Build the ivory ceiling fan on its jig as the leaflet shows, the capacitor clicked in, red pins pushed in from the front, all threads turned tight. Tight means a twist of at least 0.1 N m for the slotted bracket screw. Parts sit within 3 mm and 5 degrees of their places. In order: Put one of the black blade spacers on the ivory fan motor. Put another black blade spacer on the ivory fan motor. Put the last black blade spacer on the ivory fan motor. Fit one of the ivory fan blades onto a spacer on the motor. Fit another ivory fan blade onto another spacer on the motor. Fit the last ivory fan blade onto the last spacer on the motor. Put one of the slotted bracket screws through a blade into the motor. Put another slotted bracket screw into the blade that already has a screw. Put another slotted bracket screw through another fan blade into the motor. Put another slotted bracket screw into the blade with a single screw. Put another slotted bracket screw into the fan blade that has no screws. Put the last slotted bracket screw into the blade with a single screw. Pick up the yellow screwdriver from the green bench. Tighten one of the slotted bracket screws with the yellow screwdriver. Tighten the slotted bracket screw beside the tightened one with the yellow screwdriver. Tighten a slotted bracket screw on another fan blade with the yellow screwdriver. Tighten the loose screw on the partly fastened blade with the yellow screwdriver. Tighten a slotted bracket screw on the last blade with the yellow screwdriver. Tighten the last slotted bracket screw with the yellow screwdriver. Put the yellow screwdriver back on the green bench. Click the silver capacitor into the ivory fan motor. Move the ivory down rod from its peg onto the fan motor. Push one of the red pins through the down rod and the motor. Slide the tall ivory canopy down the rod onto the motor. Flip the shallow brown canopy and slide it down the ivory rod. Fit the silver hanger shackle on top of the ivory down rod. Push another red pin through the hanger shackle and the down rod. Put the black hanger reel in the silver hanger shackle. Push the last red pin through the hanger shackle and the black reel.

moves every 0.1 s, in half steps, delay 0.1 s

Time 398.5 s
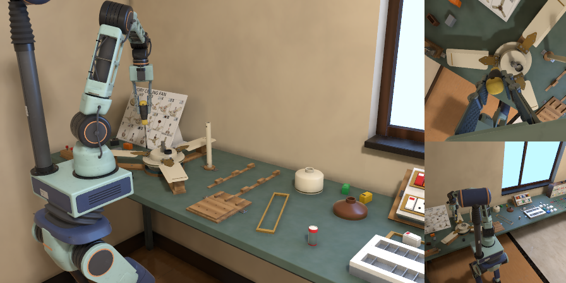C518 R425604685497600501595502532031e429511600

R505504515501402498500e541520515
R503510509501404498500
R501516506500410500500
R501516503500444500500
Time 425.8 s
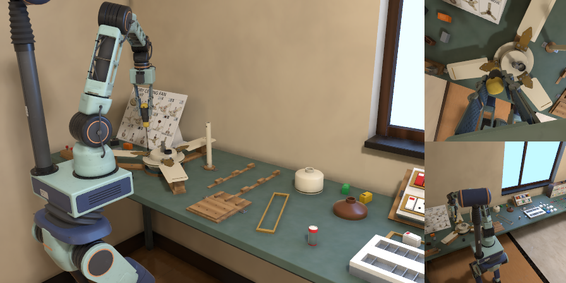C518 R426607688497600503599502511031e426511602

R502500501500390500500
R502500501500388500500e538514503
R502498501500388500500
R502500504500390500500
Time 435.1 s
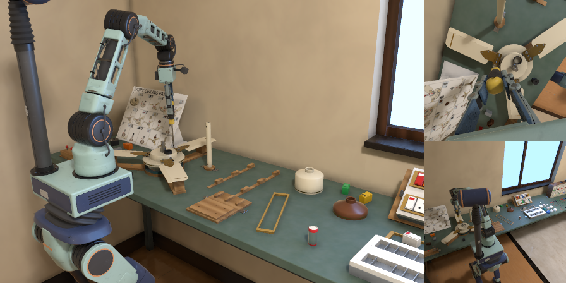C518 R452608698503600501473502404031e424516616

R502500504502614501500
R503500502502616501500
R502500501501614498500
R502500501501612498500
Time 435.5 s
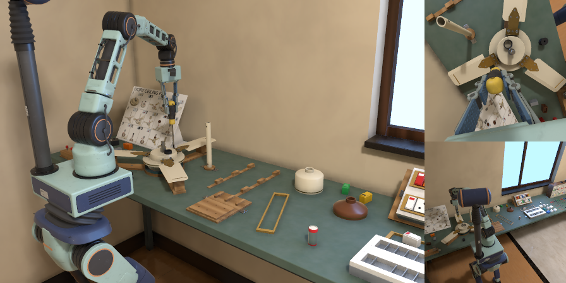C518 R453608698502600499414501450031e423517618

R502500501501606498500
R502500501501566498500
R502500501501524498500
hold
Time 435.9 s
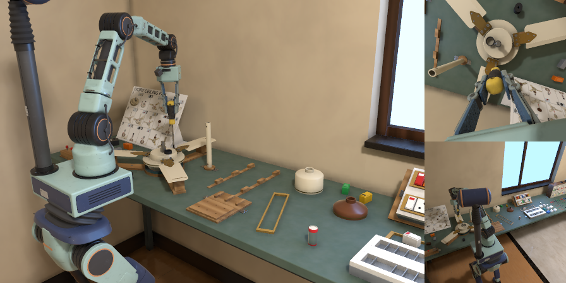C518 R453608698501600498402502519031e420517620

hold
R500494500
R500490500501492498500
R498492499500452500500
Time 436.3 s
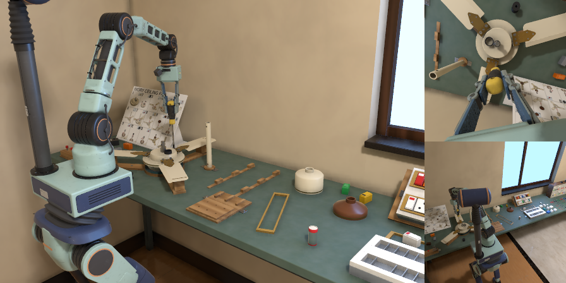C518 R453607698502600498402502519031e420517620

R497498498500412500500
R497500501500392500500
R498500499500390500500
R498500499498390499500e521498485
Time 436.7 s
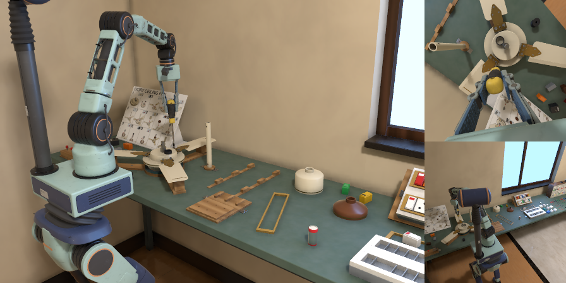C518 R452607698503600500411503455031e422516617

R497498498497390501500
R499498497499390502500
R499500497500390500500
R499500497500390500500
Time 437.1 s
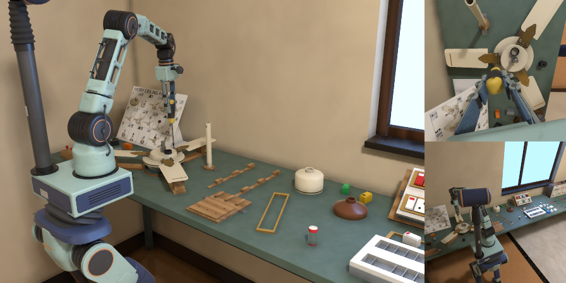C518 R452607698503600502473502404031e426516614

R499500497500388500500
R501500498500390500500
R502500497498390499500
R502500497498390499500
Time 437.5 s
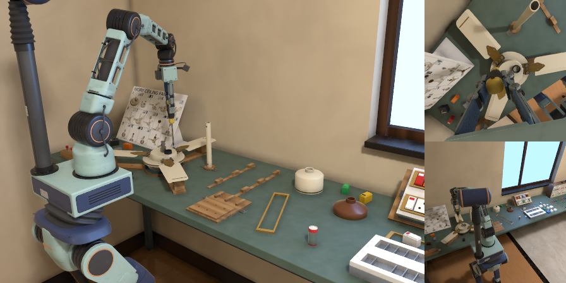C518 R452607697501600504554503416031e430516612

R501500498500388500500
R501500498500388500500e532508492
R503500499498388499500
R504500501498390499500
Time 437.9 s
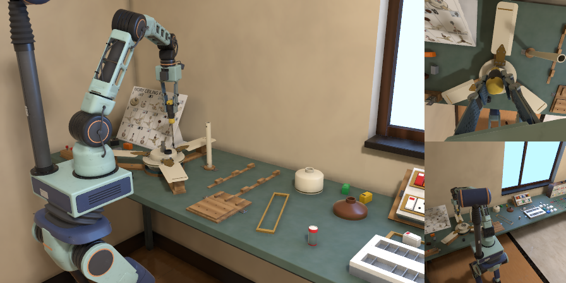C518 R453607697499600504599501485031e436517610

R502500501500390500500
R502498501500390500500
R503500499500388500500
R502500501500390500500e535520501
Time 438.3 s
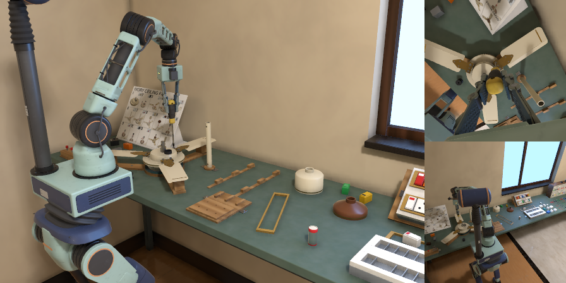C518 R453607697497600502577501564031e442520610

R501500503500390500500
R501500503500390500500
R501500503498390499500
R501498503499390497500
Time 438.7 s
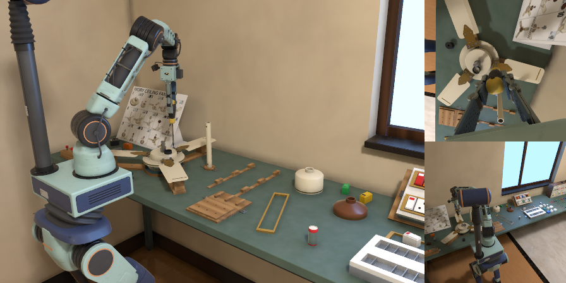C518 R454607697497600499504501600031e449525611

R498500503500388500500
R497500501500388500500e531524501
R499500502500390500500
R497500501500388500500
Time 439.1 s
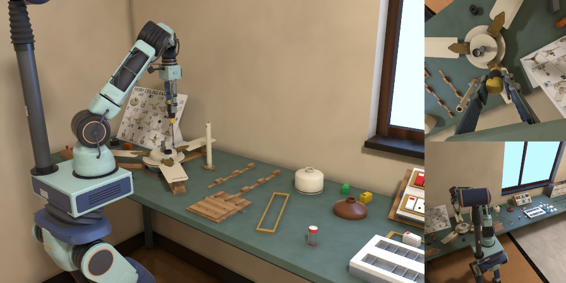C518 R453607698500600498428501569031e454530611

R497500501500396500500
R497504501500436500500
R499508502500480500500
R500506500
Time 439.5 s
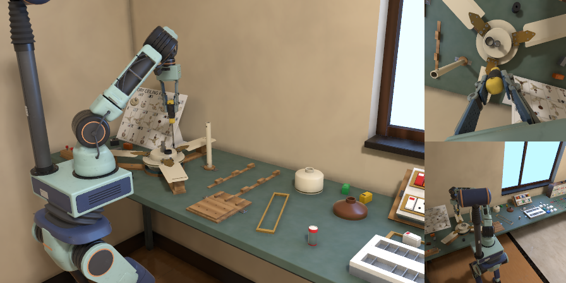C518 R453607698501600498401501516031e458532611

R500504500500500500500
hold
hold
R500498500
R501496498
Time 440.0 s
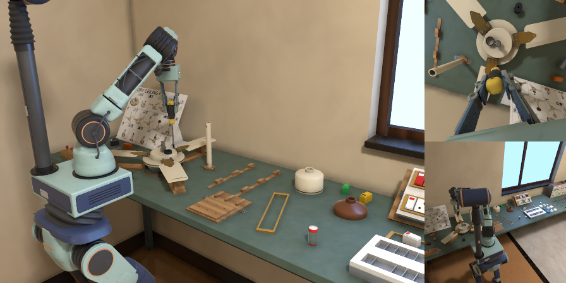C518 R453608698501600498401502516031e457532611

R501498498
R500504500
R500506500
hold
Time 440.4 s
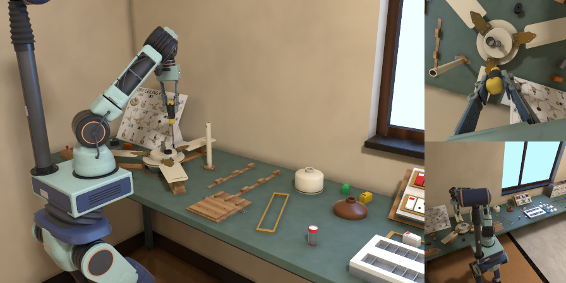C518 R453608698501600498401501516031e458532611

hold
R502500501500546500500
R502500501500592500500e483486503
R502500501500608500500
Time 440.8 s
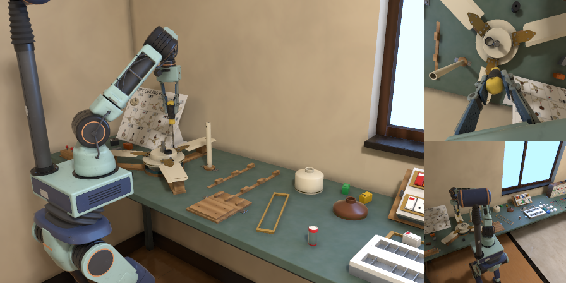C518 R453608698501600498405501530031e457532611

R501500498500610500500
R501500498501610498500
R501500498501608498500
R501500498500610500500
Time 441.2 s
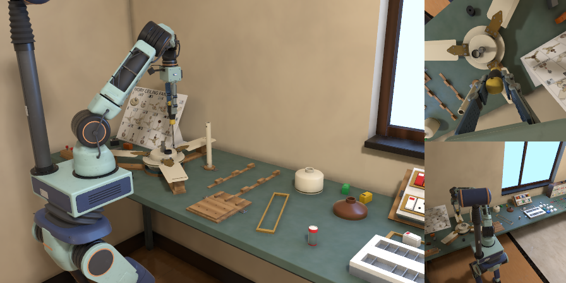C518 R453608697498600498467501594031e450526611

R501500498500612500500
R498500499501612498500e473482497
R498500499501610498500
R498500499501608498500
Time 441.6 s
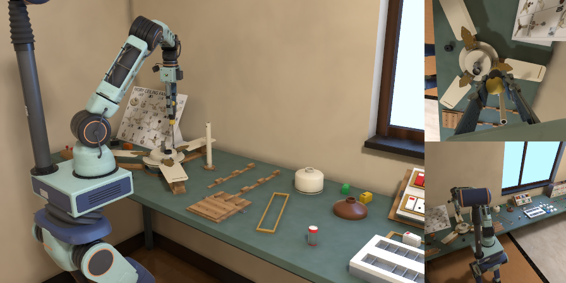C518 R453608697497600500549501587031e444522611

R498500499500610500500
R498500499501612498500
R498500499501612498500
R498500499501610498500
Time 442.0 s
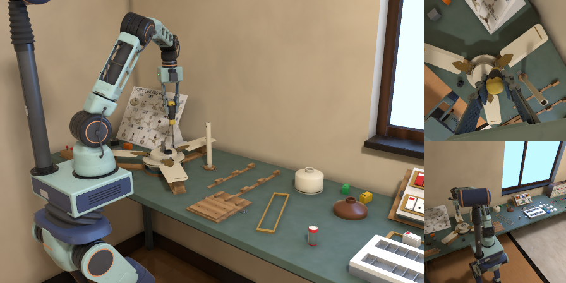C518 R453608697498600503598501522031e437518611

R499500502500610500500
R499500502501610498500
R499500502501610498500
R499500502501610498500e482496505
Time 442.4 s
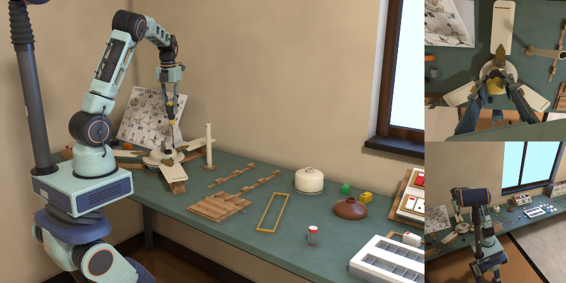C518 R452608697501600503581502441031e430516612

R499500502501610498500
R501500503501608498500
R501500503501610498500
R501500503501612498500
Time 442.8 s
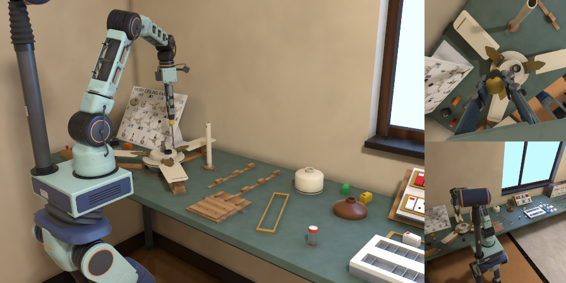C518 R452608698503600502511502401031e427516615

R502500501501610498500
R502500501501610498500
R502500501501610498500
R502500501501610498500
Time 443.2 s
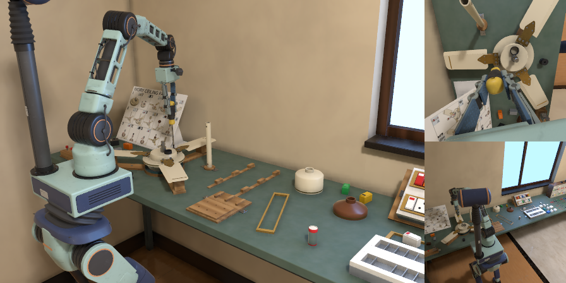C518 R452608698503600500433502426031e423516617

R503500502501610498500
R503500502501610498500
R502500501501602498500
R502500501501564498500
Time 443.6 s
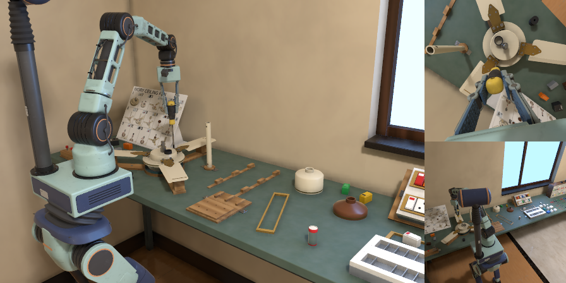C518 R453608698502600498400502500031e420517620

hold
hold
R500500500501500498500
hold
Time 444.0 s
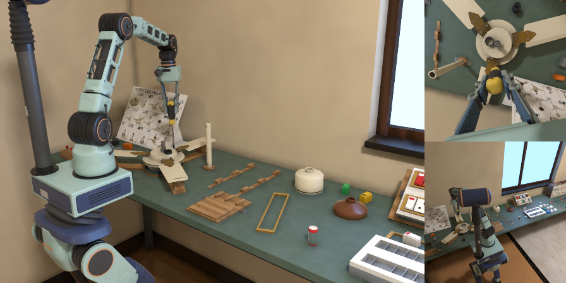C518 R453608698501600498402502519031e419518621

hold
R502496501
R500490500501492498500
R498492499501454498500e512496489
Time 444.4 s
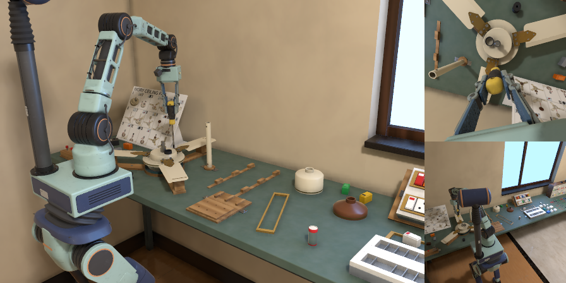C518 R453608698502600498402502518031e419517620

R497496498500412500500e518496488
R498498499499394502500
R497500498499390502500
R497500498499388502500
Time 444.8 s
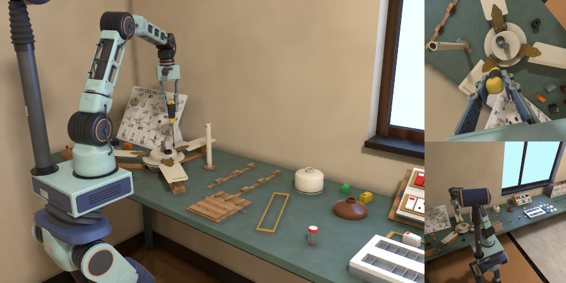C518 R453607698503600499411502455031e422516617

R498500499500388500500
R499500497500390500500
R499500497500390500500
R501498498500390500500
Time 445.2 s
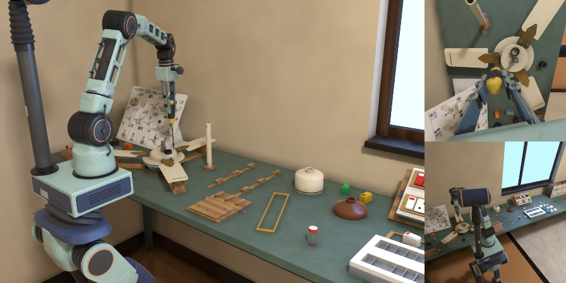C518 R452607698503600501465502406031e424516615

R499498497498390499500
R501500496498390499500
R502500497500390500500e528504490
R501500498499390502500
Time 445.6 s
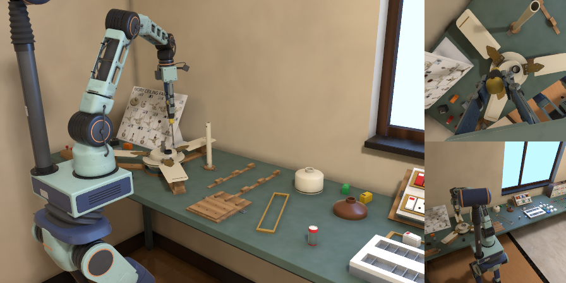C518 R452607697502600504555502417031e429516612

R501500498497390501500
R503500499500388500500
R503500499500388500500
R503500499500388500500
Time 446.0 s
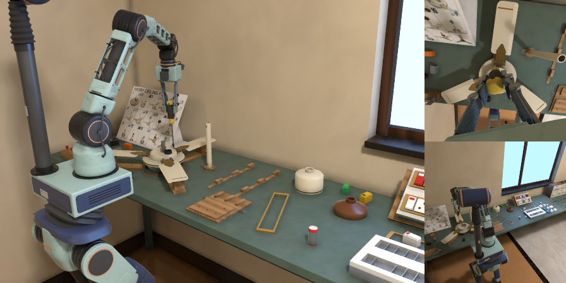C518 R453607697499600503599502486031e435517611

R502500501500388500500
R503500502500390500500e534516499
R502500501500390500500
R502500501500390500500
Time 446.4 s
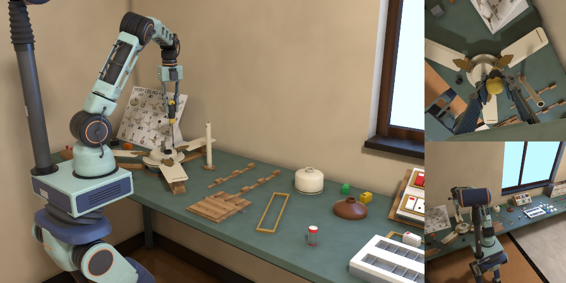C518 R453607697497600501576501565031e442521611

R501498503501388498500
R501500503501388498500
R499500502498390499500e532522502
R499500502498388499500
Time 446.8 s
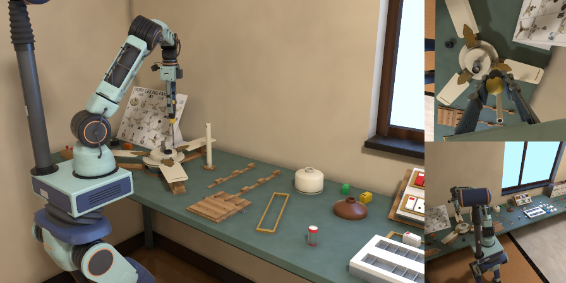C518 R454607697498600500513500599031e446523611

R501500503500390500500
R498500503500390500500
R499500502500392500500
R497500501500388500500
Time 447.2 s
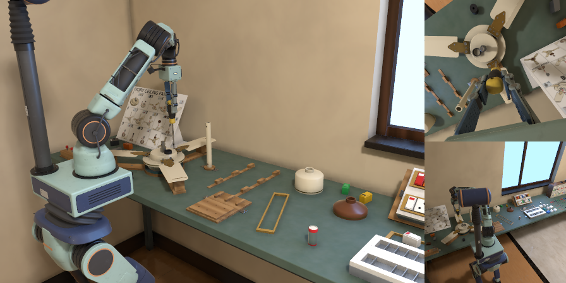C518 R453607698500600498427501569031e454529611

R497500501500396500500e527524499
R498504499498436499500
R500508500500478500500
R499506502500496500500
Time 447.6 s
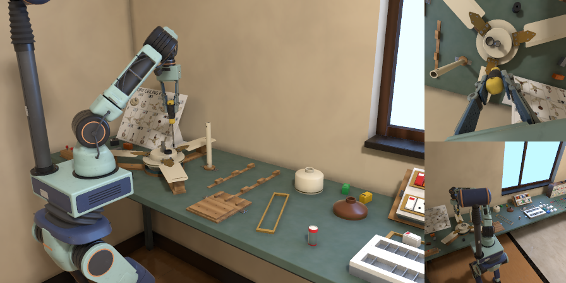C518 R453608698501600498401502515031e458532611

hold
hold
hold
R500500500500548500500
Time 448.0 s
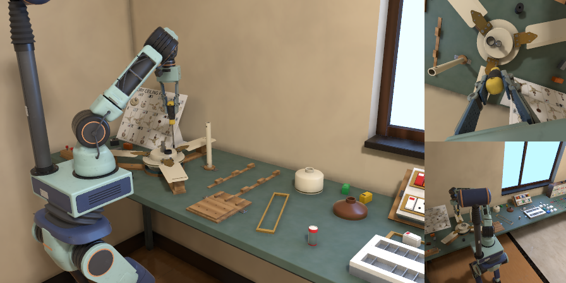C518 R453608698501600498401502514031e458533612

R503500499502594501500
R503500499500608500500
R500500500500610500500
R500500500501610498500
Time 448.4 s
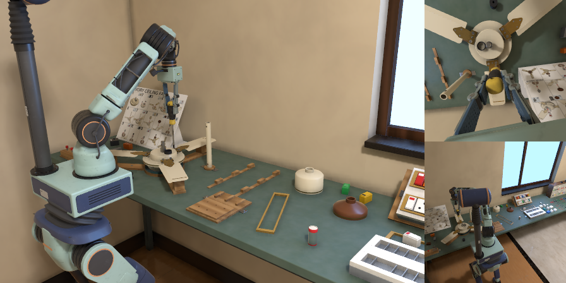C518 R454608698499600498431501572031e452528612

R499500497501610498500e478480497
R501500498500610500500
R501500498502610501500
R499500497501610498500
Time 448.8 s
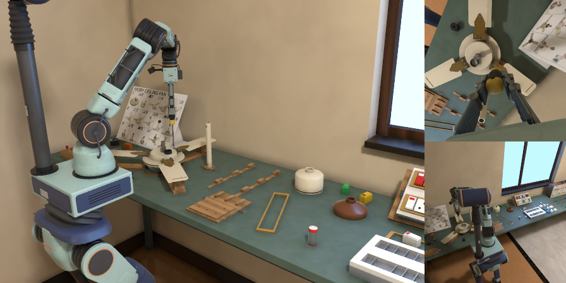C518 R454608697497600499508501600031e447524611

R498500499501610498500
R498500499500610500500
R500500500500610500500
R498500499501610498500
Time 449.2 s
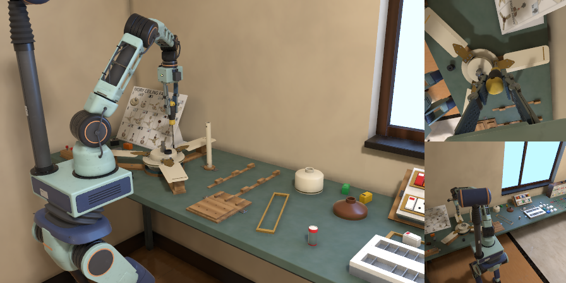C518 R453608697497600502580501560031e440520611

R497500501501612498500
R497500501501612498500e476490501
R499500502500612500500
R500500500501610498500
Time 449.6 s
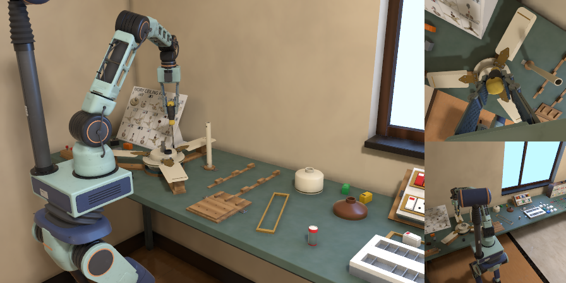C518 R453608697499600503598501480031e434517611

R497500501501610498500
R499500502501610498500
R499500502501612498500
R501500503501610498500
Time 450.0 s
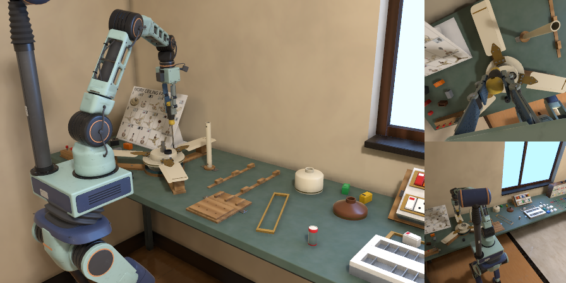C518 R452608697501600503559502419031e429516613

R501500503501610498500
R501500503501610498500
R501500503501612498500
R502500501501612498500
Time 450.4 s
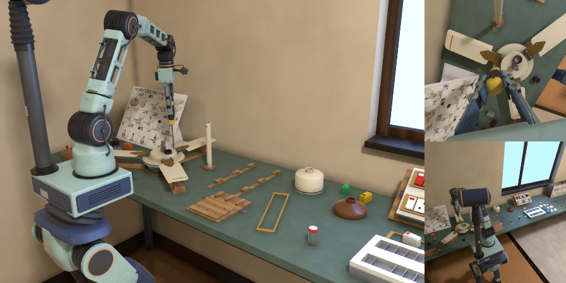C518 R452608698503600501469502405031e424516616

R502500501501610498500
R502500501501610498500e492504512
R503500502501612498500
R504500501503610499500
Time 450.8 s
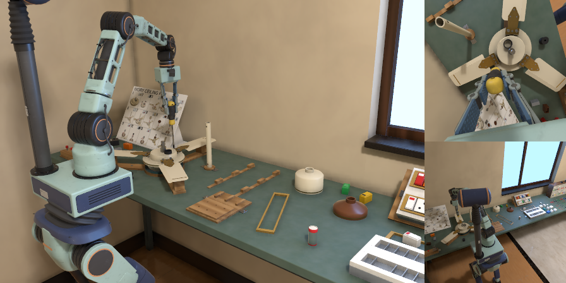C518 R453608698503600499408502461031e421517619

R502500501501602498500
R502500501501564498500
hold
hold
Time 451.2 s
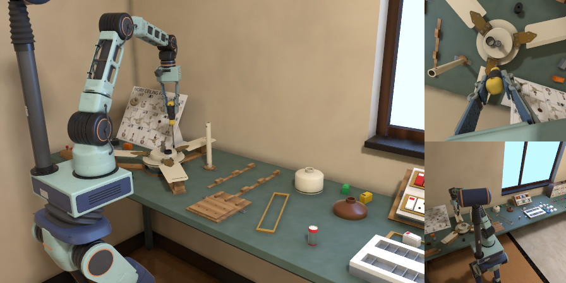C518 R453608698501600498402502519031e420517621

R500500500501500498500
hold
hold
R502496501
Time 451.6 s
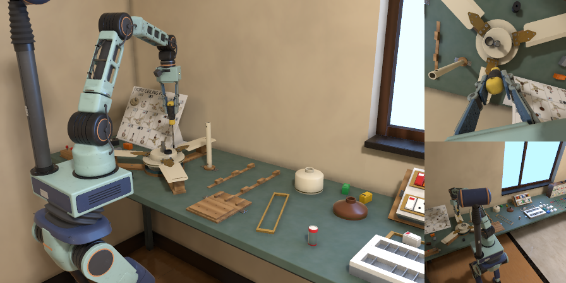C518 R453608698502600498402502520031e419517620

R502490501500492500500
R500492500500454500500
R497496498500412500500
R496498499500394500500
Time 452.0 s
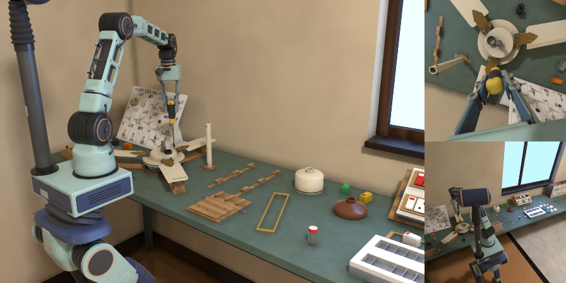C518 R453607698502600498400502504031e420517620

R498500499500390500500
R497502498499390502500
R497500498499390502500
R498498499500390500500
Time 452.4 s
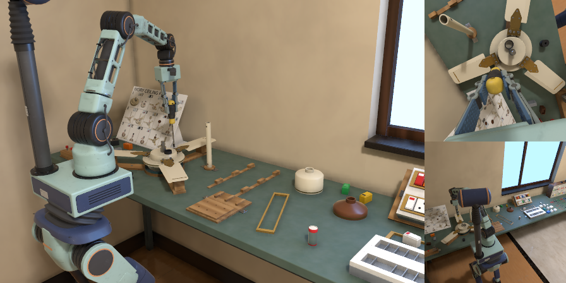C518 R452607698503600501436502423031e423516616

R499500497500388500500
R499500497498388499500e523500486
R502498497498390499500
R502498497500390500500
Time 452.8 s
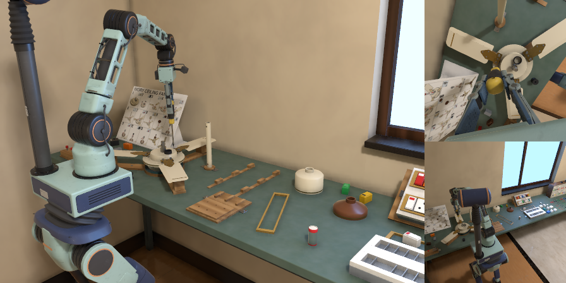C518 R452607697503600503516502401031e427516613

R499500497499390502500
R501500498498390499500
R503500499500390500500
R501500498500390500500
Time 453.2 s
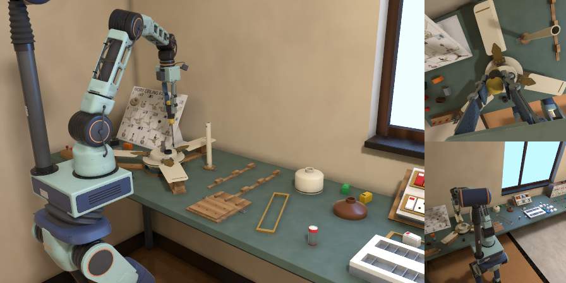C518 R453607697501600503578501438031e430516612

R504500498500388500500
R503500499498390499500e534512496
R502500501498390499500
R503500502500390500500
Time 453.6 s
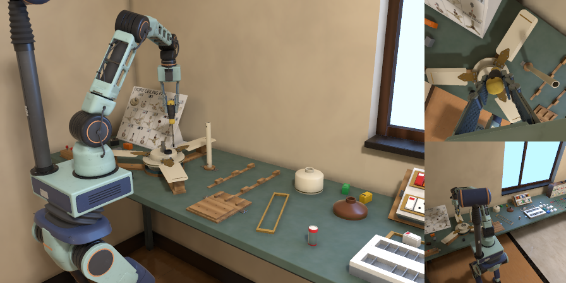C518 R453607697498600502596501527031e438519611

R502500501500388500500
R502500501500388500500
R501500503500390500500
R501500503500390500500
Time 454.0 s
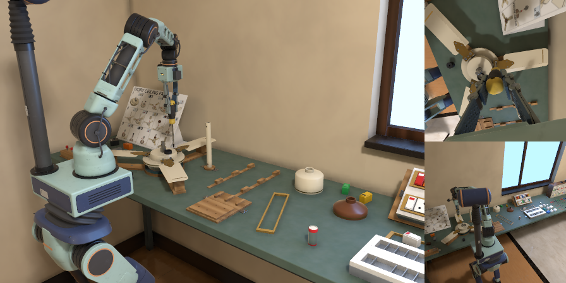C518 R454607697497600500544501590031e445522611

R499500502498390499500
R499500502498388499500e532524502
R498498503500388500500
R501498503500390500500
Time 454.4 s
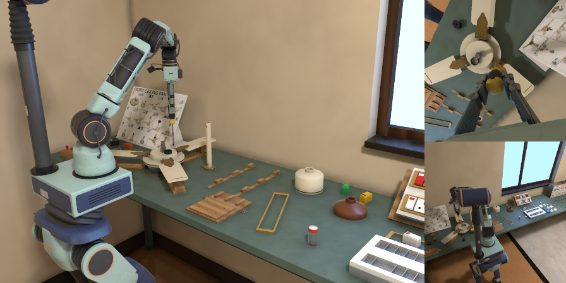C518 R453607697499600498461501592031e451527611

R499500502500390500500
R497502501500390500500
R497502501500398500500
R497504501500438500500
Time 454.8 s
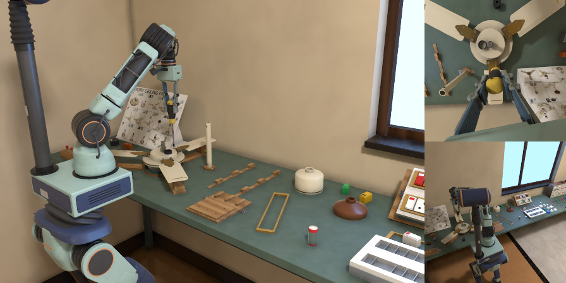C518 R453607698501600498406501533031e456531611

R498508499500478500500
hold
hold
hold
